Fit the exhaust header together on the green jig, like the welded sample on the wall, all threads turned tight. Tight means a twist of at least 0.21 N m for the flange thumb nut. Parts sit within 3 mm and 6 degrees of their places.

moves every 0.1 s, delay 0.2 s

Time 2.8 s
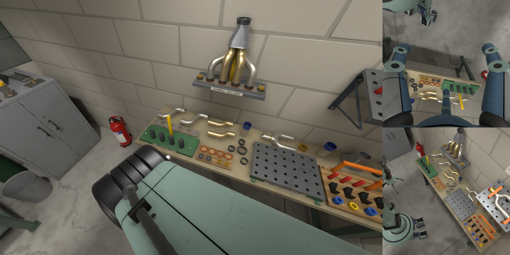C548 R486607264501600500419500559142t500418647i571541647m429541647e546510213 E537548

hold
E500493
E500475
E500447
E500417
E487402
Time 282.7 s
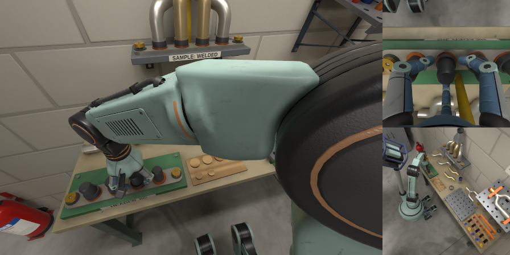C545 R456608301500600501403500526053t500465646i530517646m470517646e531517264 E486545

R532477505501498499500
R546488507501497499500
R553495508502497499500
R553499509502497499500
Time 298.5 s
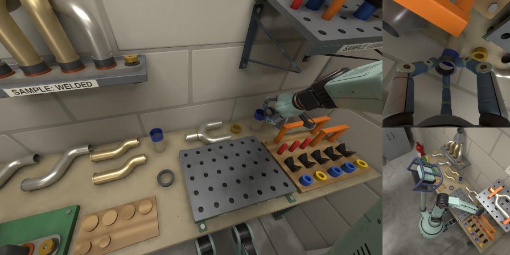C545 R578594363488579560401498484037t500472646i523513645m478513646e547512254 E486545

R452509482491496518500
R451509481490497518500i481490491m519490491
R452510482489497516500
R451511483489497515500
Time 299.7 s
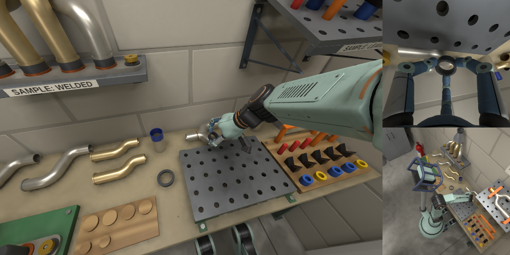C545 R523608341465588531406467490037t500472646i523513645m478513646e549510246 E486545

R491501488497503488500
R490500484496504489500
R486500477494505488500
R483499470493506488500
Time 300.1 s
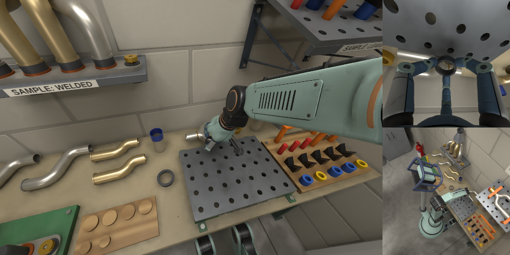C545 R519608336484594529401485495037t500472646i523513645m478513646e551510244 E486545

R480498465492508489500
R480497463492508490500
R484498470493506492500
R489499480495505495500
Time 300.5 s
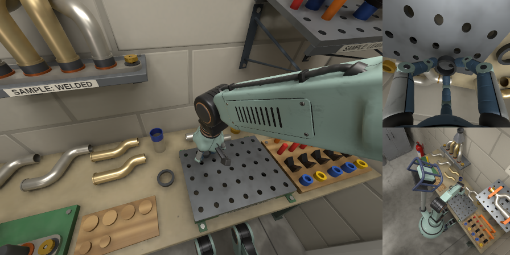C545 R511608321503598520400502506037t500472646i523513645m478513646e555510245 E486545

R495500491
R499500497
R500500499499500500500
Rm518491492
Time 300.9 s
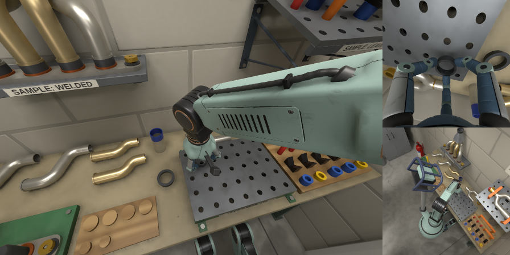C545 R509607316509598516401507511037t500472646i523513645m478513646e555510246 E486545

hold
hold
R500498500
R500493500i480490490e500494499
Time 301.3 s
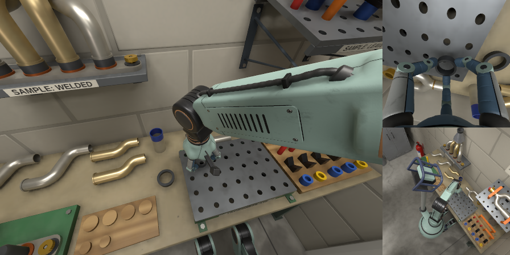C545 R509607316509598515401507511037t500473646i523513645m478513646e555510247 E486545

R500487500e500489498
R500481499e500485497
R500476499e501482496
R500473499e500480495
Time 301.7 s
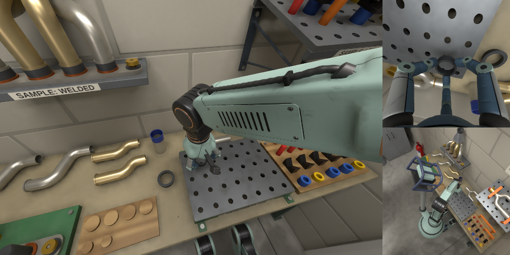C545 R508606316509598515401507511037t500473646i523514645m478513646e555510247 E486545

R501477500e499479496
R501478500e498479497
R500480500e497478498
R500480500e497478498
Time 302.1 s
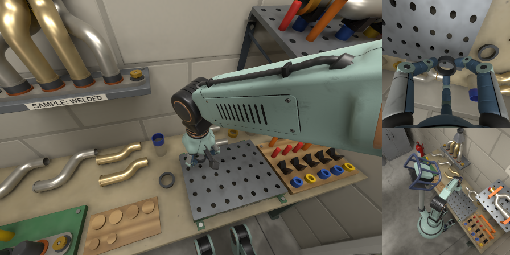C545 R508604319509598515401507511037t500473646i523514645m478513646e554510248 E486545

R500480501e497478498
R500481500e497478499
R499480500e497477499
R499479501e497478499
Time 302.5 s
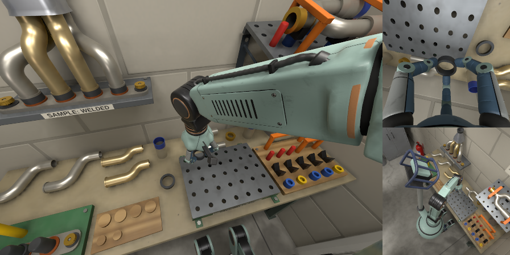C545 R507605322509598515401507511037t500473646i523514645m478513646e552510250 E486545

R500480501e498479498
R500480500e499479498
R500480500e498479499
R500480501e498479499
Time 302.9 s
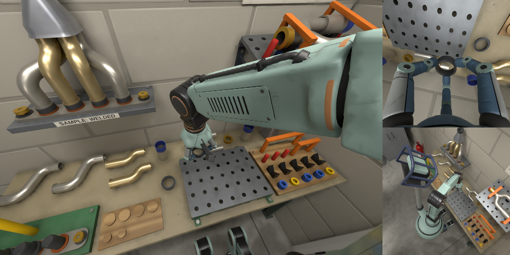C545 R506606325509598515401507511037t500473646i523514645m478513646e550511252 E486545

R500481501e499480499
R500481500e499481499
R500480500e499481499
R500481501e499481500
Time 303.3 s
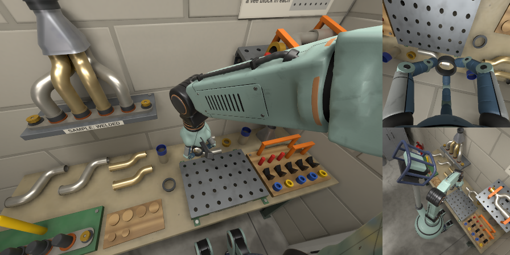C545 R506606327509598515401507511037t500473646i523514645m478513646e549511254 E486545

R500484500e499481501
R500488500e498483501
Re499491501
R500499500
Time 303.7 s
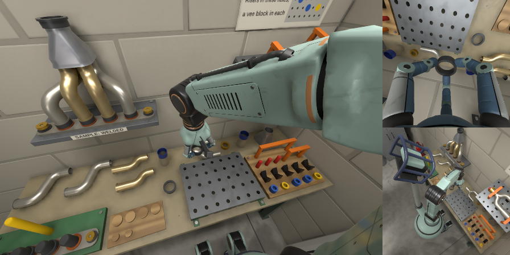C545 R506607328509598515401507511037t500473646i523514645m478513646e548511255 E486545

hold
hold
hold
hold
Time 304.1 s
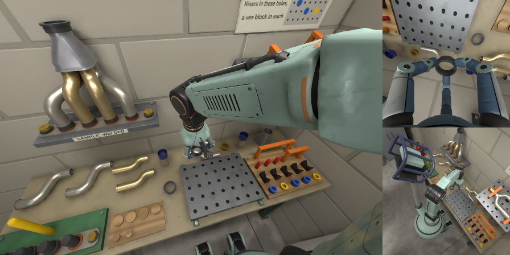C545 R506608328509598515401507511037t500473646i523514645m478513646e548511255 E486545

B500501500
B499503500
B498506500
B498508500
B497511500
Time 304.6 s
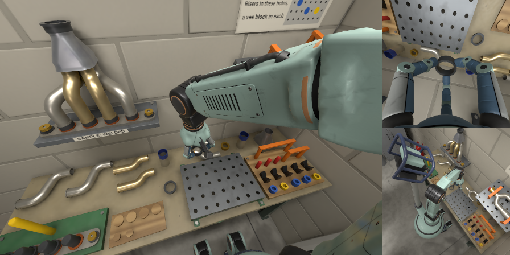C545 R505608327509598515401507511037t500473646i523514645m478513646e548511255 E486545

B497514500
B496517500
B495519500
B495521500
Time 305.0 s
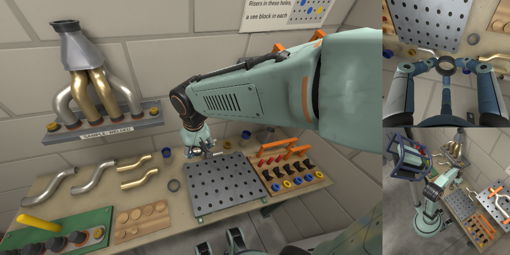C545 R506608328509598515401507511037t500473646i523514645m478513646e548511255 E486545

B494523500
B493526500
B493528500
Rt500513495i480489489m519492492 B493530501
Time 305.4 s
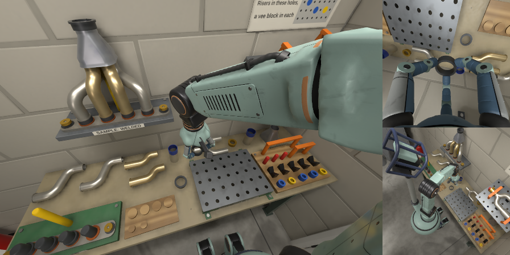C545 R505608327509598515401507511037t500473646i523514645m478513646e548511255 E486545

B492531501
B492533500
B491534500
B491536500
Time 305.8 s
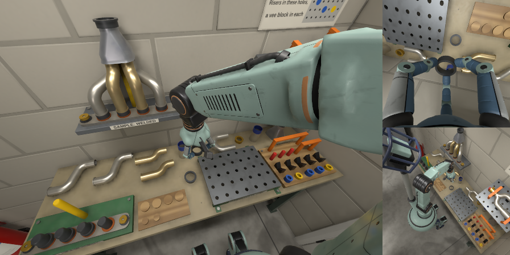C545 R505608328509598515401507511037t500473646i522514645m478514646e548511255 E486545

B491537500
B491537500
B490538500
B490539500
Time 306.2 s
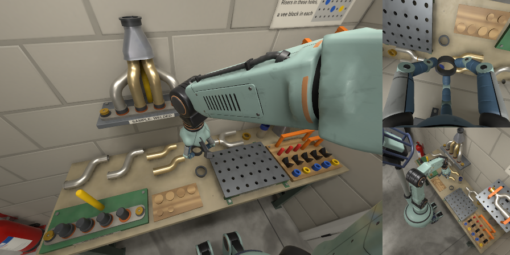C545 R506608328509598515401507511037t500473646i522514645m478514646e548511255 E486545

B490540500
B490539500
B490539501
B490539501
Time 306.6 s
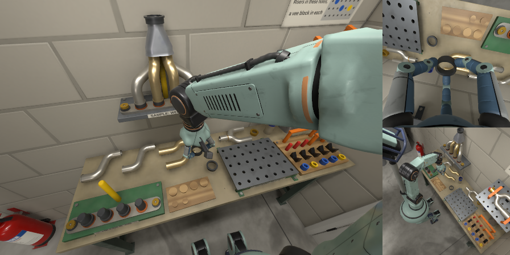C545 R506608328509598515401507511037t500473646i522514645m478514646e549511255 E486545

B490539500
B490538500
B491537500
B491536500
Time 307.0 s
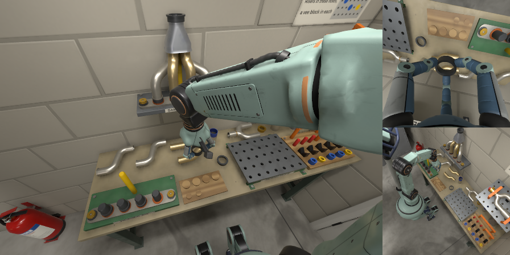C545 R506608328509598515401507511037t500473646i522514645m478514646e548511255 E486545

B491535500
B492533500
B492532500
B492530500
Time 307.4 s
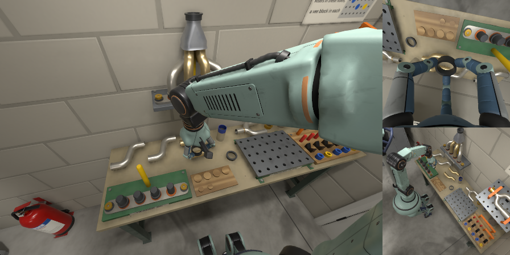C545 R506607328509598515401507511037t500473646i522514645m478514646e548511255 E486545

B493528500
B493526500
B494524500
B495522501
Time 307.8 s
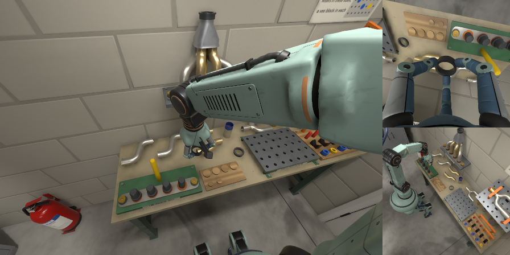C545 R506607328509598515401507511037t500473646i522514645m478514646e549511255 E486545

B495520501
B495518500
B496515500
B497512500
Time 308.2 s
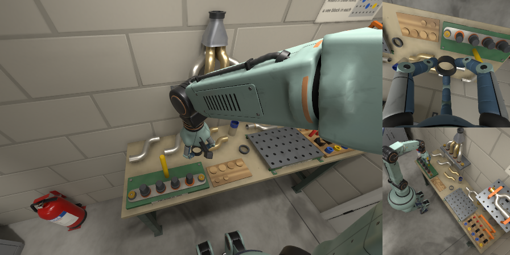C545 R506607328509598515401507511037t500473646i522514645m478514646e548511255 E486545

B498509500
B499506500
B499504500
hold
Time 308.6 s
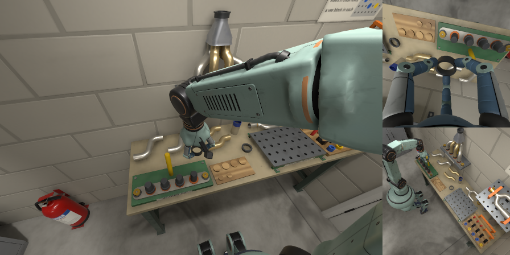C545 R506607328509598515401507511037t500473646i522514645m478514646e548511255 E486545

hold
hold
hold
hold
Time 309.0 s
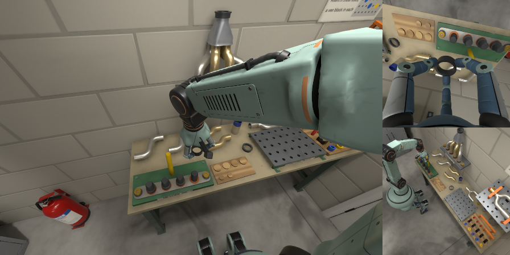C545 R506608328509598515401507511037t500473646i522514645m478514646e548511255 E486545

R499507500500501500500
R499517500500503500500
R498531501501505500500
R498543501501506500500
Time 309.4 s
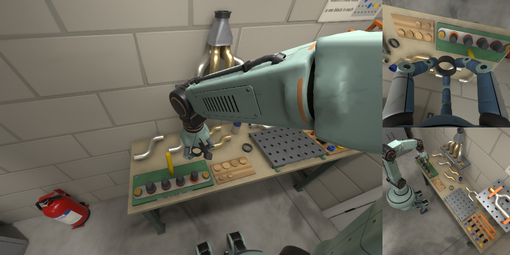C545 R505611328509598515401507513037t500473646i522514645m478514646e547511256 E486545

R497550500500507500500
R497551500500507500500
R497550501501506501500
R498547500501506501500
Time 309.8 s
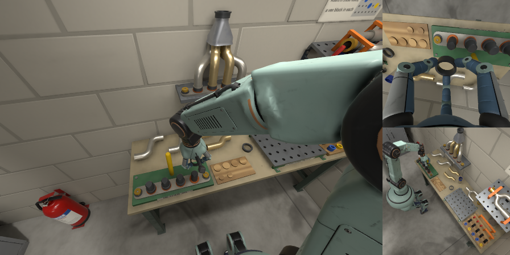C545 R504632328511598514403508523037t500473646i522514645m478514646e539515267 E486545

R499533500
R500519500
R500508500
hold
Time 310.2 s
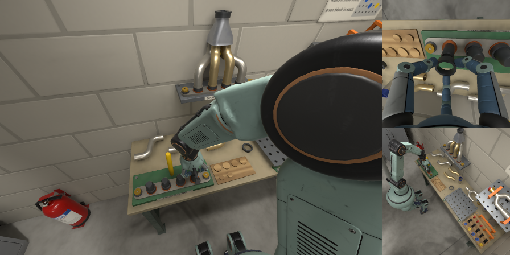C545 R504647328511598514404507528037t500473646i522514645m478514646e533519276 E486545

hold
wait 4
R501501500
R501504499
R501507499499500501500
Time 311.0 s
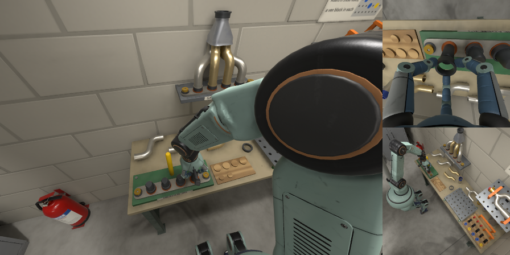C545 R504648328511598514404507528037t500473646i522514645m478514646e533519276 E486545

R501509499
R501509500
R501510500
R500514500
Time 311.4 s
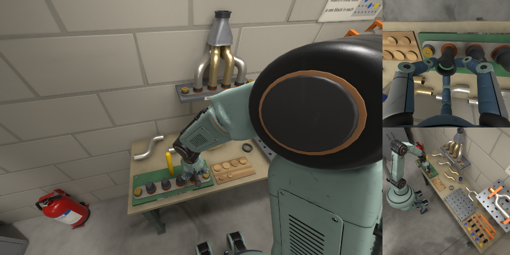C545 R504652328510599513404506528037t500473646i522514645m478513646e531521278 E486545

R500521500
R500523501
R500521501
R500515500
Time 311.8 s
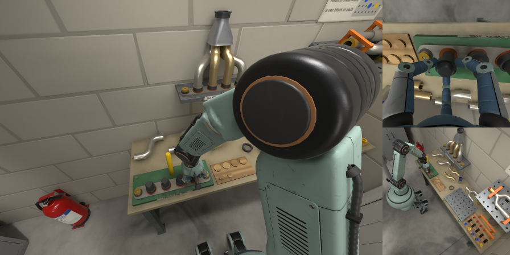C545 R504660327510599513404506528037t500473646i522514644m478513646e528524283 E486545

R500510500
hold
R500501501
hold
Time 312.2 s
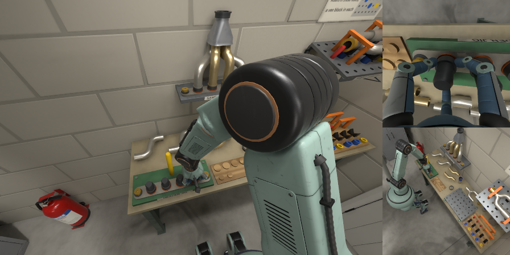C545 R504664327510599513404506528037t500473646i522514644m478514646e526527287 E486545

hold
Rt500510497i484492493m514494495
Rt500503499i494497498m505498498
Rt500499500i501500500m499501500
Rt500497500i502501500m497502500
Rt500496500i503502500m497502500
hold
Rt500499500i501501500
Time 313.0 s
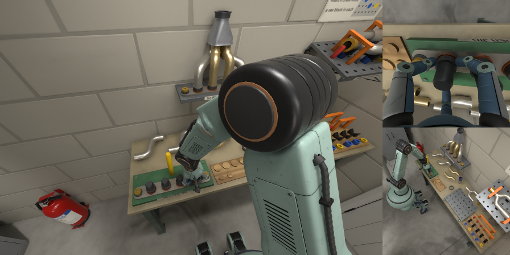C545 R504664328510599513404506528043t500470646i525514645m476515647e526527287 E486545

Ri501500501m497502500
Rt500499500i501501501m497501500
Ri502501501
hold
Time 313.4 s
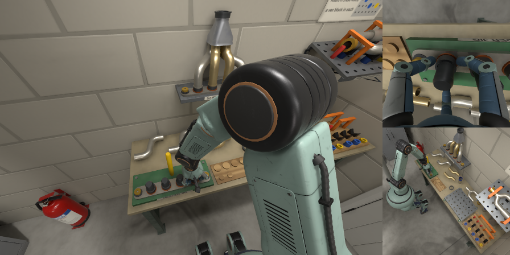C545 R504664328510599513404506528049t500467646i527516646m472517647e526527287 E486545

Rm499500500
Ri501500501
R500499500t500497501i503502501m497501500
R500495500
R500488499t500498500i502501500m498501500
R500478499
R500469501
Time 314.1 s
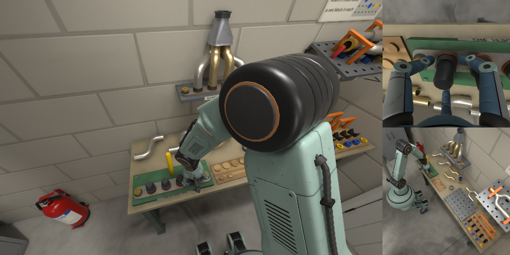C545 R504663327510599514404506528055t500464647i530518647m469518647e527525285 E486545

R498467507501499501500
R495471514502498502500
R490483529503496503500
R486496544505495504500
